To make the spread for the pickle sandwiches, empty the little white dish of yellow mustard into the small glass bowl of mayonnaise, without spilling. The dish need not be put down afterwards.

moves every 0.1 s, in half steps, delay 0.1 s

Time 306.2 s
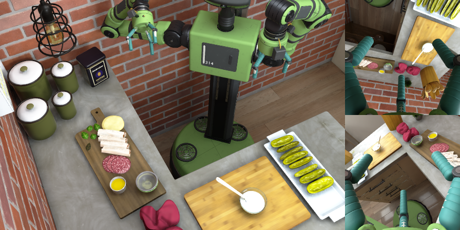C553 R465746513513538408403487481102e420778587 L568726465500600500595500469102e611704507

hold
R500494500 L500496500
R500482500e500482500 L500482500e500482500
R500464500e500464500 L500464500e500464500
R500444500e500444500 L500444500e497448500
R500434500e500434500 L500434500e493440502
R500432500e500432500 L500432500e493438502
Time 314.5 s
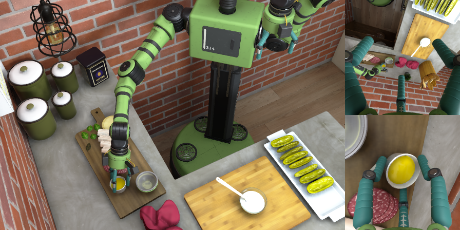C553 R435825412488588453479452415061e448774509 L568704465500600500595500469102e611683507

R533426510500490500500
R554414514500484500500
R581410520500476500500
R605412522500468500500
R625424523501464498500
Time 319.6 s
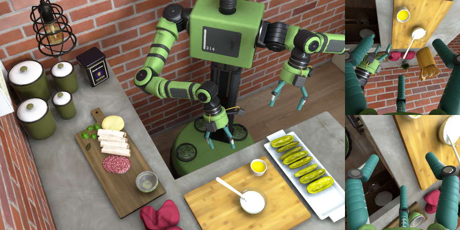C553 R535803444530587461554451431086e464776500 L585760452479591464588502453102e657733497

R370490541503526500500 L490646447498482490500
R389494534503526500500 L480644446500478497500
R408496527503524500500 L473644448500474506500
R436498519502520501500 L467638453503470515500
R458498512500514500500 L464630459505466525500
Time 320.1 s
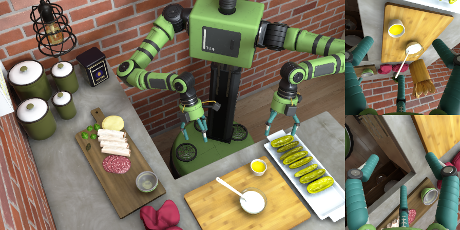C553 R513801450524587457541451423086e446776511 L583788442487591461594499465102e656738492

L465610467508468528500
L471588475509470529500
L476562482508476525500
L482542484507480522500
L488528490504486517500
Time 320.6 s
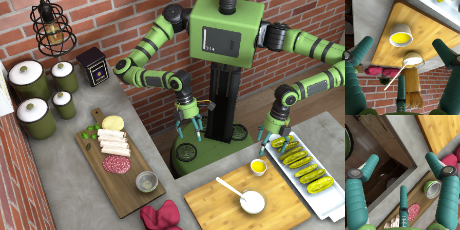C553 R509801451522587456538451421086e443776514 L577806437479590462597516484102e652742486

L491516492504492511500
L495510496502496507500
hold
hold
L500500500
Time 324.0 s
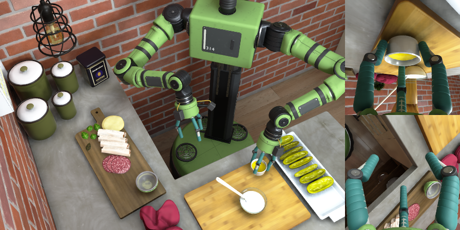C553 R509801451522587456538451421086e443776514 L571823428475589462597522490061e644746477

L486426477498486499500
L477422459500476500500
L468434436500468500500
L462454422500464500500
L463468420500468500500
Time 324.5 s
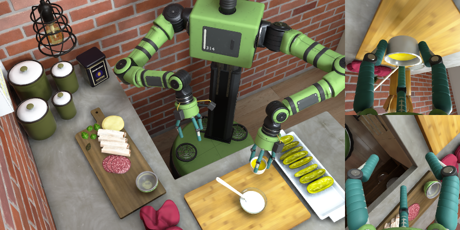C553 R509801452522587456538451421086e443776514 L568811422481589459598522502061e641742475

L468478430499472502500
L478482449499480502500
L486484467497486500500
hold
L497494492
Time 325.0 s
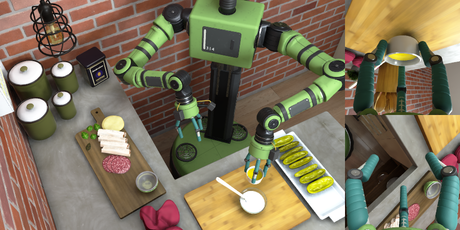C553 R509801451522587456538451421086e443776514 L563807411487589457596522517061e630739468

hold
hold
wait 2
L497496497503498503500
L494494492508496507500
L487488478512492510500
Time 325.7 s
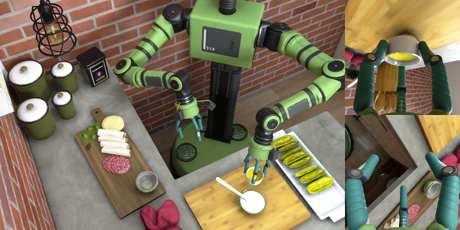C553 R509801451522587456538451421086e443776514 L562806410488589456596522518061e629739468

L481484467517488517500
L474478457523482522500
L471476451526478528500
L468476451528476532500
L471480454531476535500
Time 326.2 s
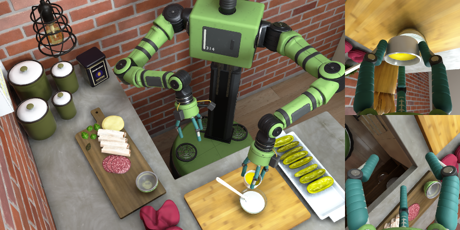C553 R509801451522587456538451421086e443776514 L559803404481592466591530529061e625739465

L474482459530476536500
L479486466530478539500
L485492474527478539500
L489496480526478541500
L493500486526478541500
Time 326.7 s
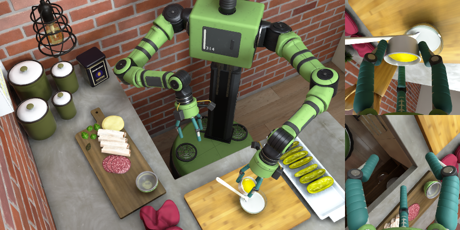C553 R509801451522587456538451421086e443776514 L554800396463591480576542549061e619744462

L495502490524478542500
L498504493526478543500
L500504494523480544500e519534506
Re502506501 L501502496522480545500
L501500496522482545500
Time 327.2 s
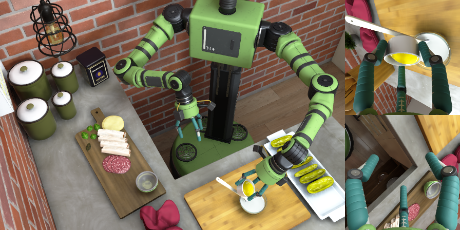C553 R509801451522587456538451421086e443776514 L553801394442580488555550567061e620751462

L504498495520482547500
L504498495520484547500
L508498494519482548500
L508496494516484548500
L511494494516484548500
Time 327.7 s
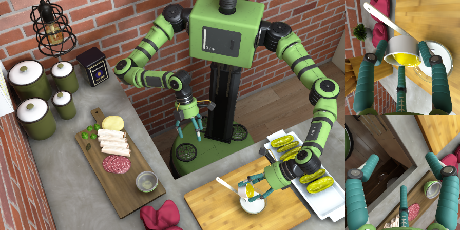C553 R509801451522587456538451421086e443777514 L553801393421561490531553579061e624759464

L511490494515486550500
L514488493515486550500
L512488495515486550500
L512486495514488551500
L514484496514488551500
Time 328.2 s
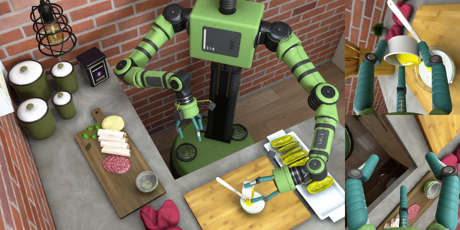C553 R509801451522587456538451421086e443777514 L556799392407534486506551586060e626768467

L514480496511488552500
L514478496511490552500
L515474497511490552500
L515472497511490552500
L514470499508492552500
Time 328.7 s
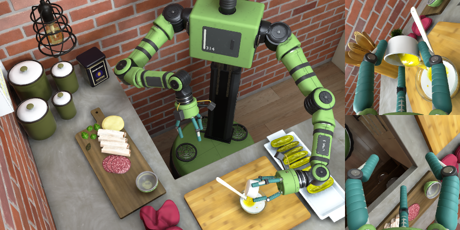C553 R509801451522587456538451421086e443777514 L558796391402502481483541589060e626778469

L515468497508492552500
L514468499506492548500e486530507
L513468498507494543500e487526510
L511470499506494536500e491522508
L508472499505496534500e489520506
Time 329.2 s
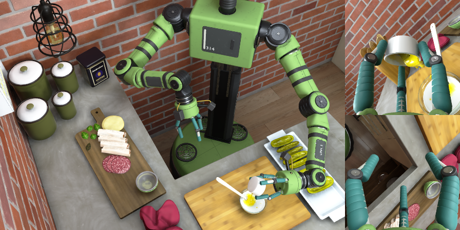C553 R509801451522587456538451421086e443776514 L561790391407472475467528590060e623784471

L506478500503496527500
L506480500502498523500
L503486500501498517500
L503490500
L502494501502498507500
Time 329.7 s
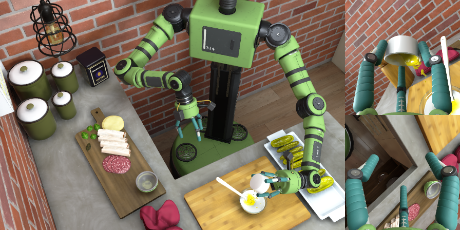C553 R509801451522587456538451421086e443777514 L562786391414457472461520590060e621788472

L500496500
hold
hold
L500500500
hold
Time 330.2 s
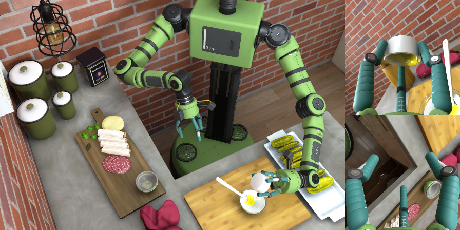C553 R509801452522587456538451421086e443777514 L563785391416454471459518590060e622788473

hold
hold
hold
hold
hold
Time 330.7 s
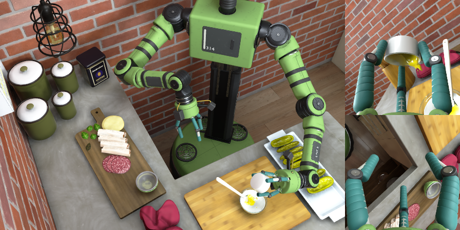C553 R509801451522587456538451421086e443777514 L563785391416454471459518590060e622788473

hold
hold
hold
hold
hold
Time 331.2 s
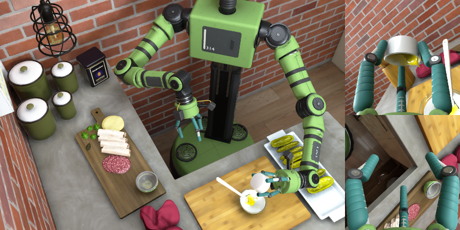C553 R509801451522587456538451421086e443777514 L563785391416455471459518590060e622788473

hold
hold
hold
hold
hold
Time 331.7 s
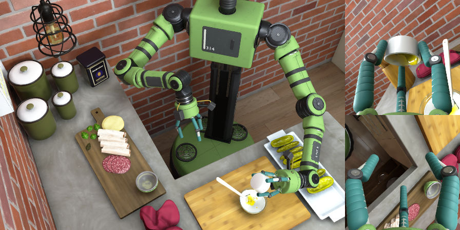C553 R509801451522587456538451421086e443777514 L563785391416455471459518590060e622788473

hold
hold
hold
hold
hold
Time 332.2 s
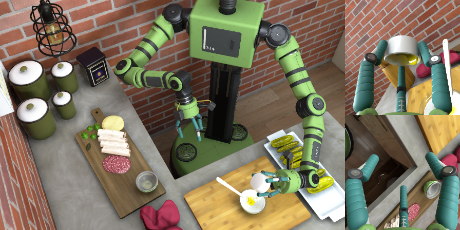C553 R509801451522587456538451421086e443777514 L563785391416455471459518590060e622788473

hold
hold
hold
hold
hold
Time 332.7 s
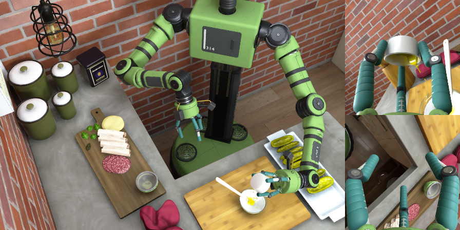C553 R509801451522587456538451421086e443777514 L563785391416455471459518590060e622788473

hold
hold
hold
hold
hold
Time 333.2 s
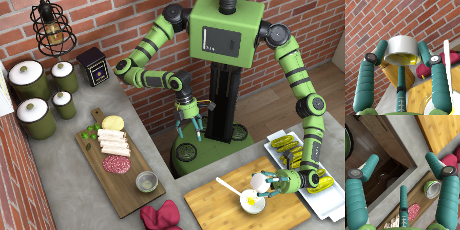C553 R509801451522587456538451421086e443777514 L563785391416455471459518590060e622788473

hold
hold
hold
hold
hold
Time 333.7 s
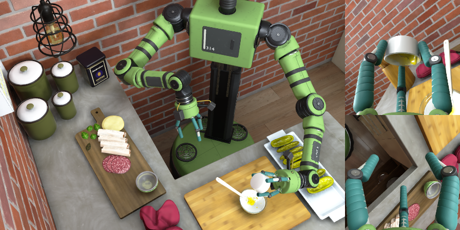C553 R509801451522587456538451421086e443777514 L563785391416455471459518590060e622788473

hold
hold
hold
hold
hold
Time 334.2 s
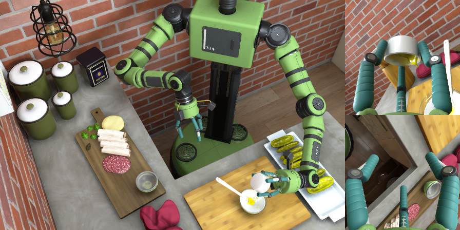C553 R509801451522587456538451421086e443777514 L563785391416455471459518590060e622788473

hold
hold
hold
hold
hold
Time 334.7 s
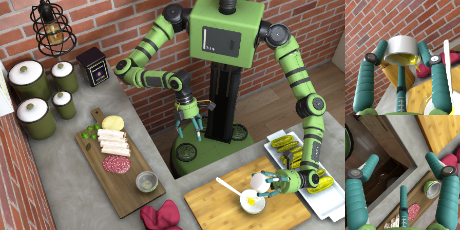C553 R509801451522587456538451421086e443777514 L563785391416455471459518590060e622788473

hold
hold
hold
hold
hold
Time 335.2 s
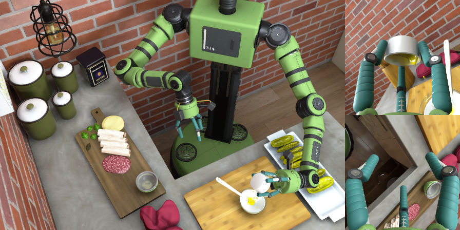C553 R509801451522587456538451421086e443777514 L563785391416455471459518590060e622788473

hold
hold
hold
hold
hold
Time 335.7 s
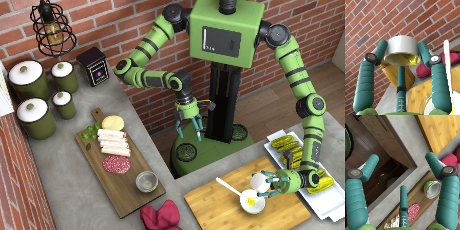C553 R509801451522587456538451421086e443777514 L563785391416455471459518590060e622788473

hold
hold
hold
hold
hold
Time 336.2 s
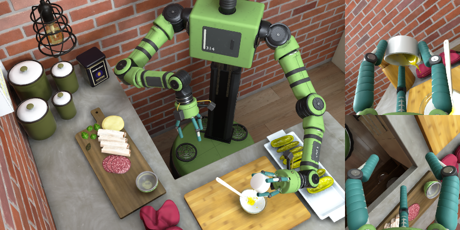C553 R509801451522587456538451421086e443777514 L563785391416455471459518590060e622788473

hold
hold
hold
hold
hold
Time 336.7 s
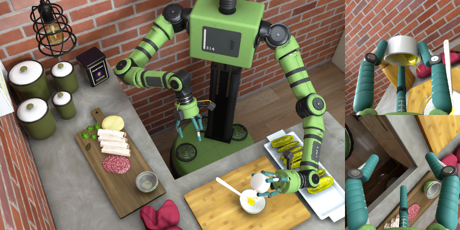C553 R509801451522587456538451421086e443777514 L563785391416455471459518590060e622788473

hold
hold
hold
hold
hold
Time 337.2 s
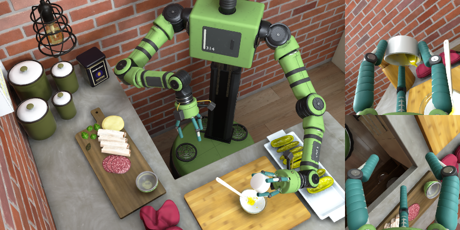C553 R509801451522587456538451421086e443777514 L563785391416455471459518590060e622788473

hold
hold
hold
hold
hold
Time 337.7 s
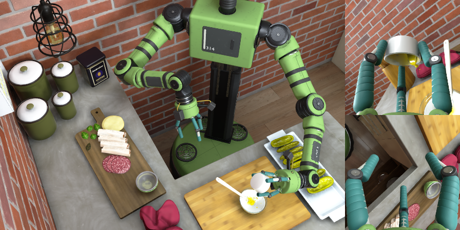C553 R509801451522587456538451421086e443777514 L563785391416455471459518590060e622788473

hold
hold
hold
hold
hold
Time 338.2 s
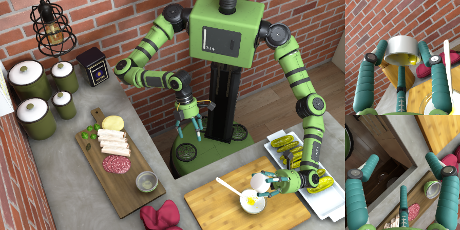C553 R509801451522587456538451421086e443777514 L563785391416455471459518590060e622788473

hold
hold
hold
hold
hold
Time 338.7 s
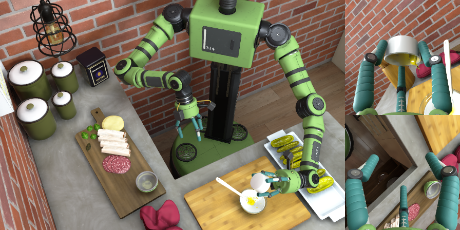C553 R509801451522587456538451421086e443777514 L563785391416455471459518590060e622788473

hold
hold
hold
hold
hold
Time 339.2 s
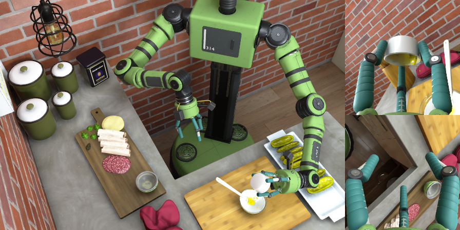C553 R509801451522587456538451421086e443777514 L563785391416455471459518590060e622788473

hold
hold
hold
hold
hold
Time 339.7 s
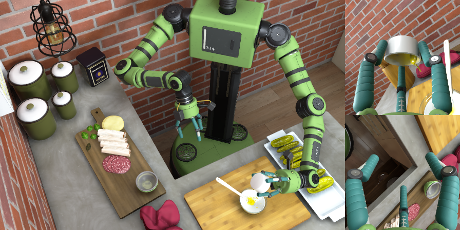C553 R509801451522587456538451421086e443777514 L563785391416455471459518590060e622788473

hold
hold
hold
hold
hold
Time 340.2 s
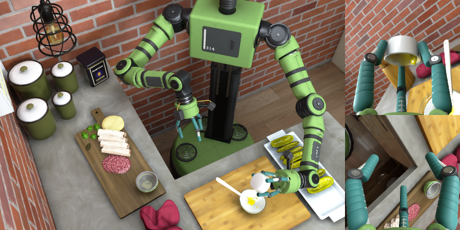C553 R509801451522587456538451421086e443777514 L563785391416455471459518590060e622788473

hold
hold
hold
hold
hold
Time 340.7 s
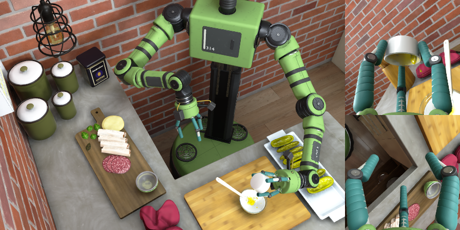C553 R509801451522587456538451421086e443777514 L563785391416455471459518590060e622788473

hold
hold
hold
hold
hold
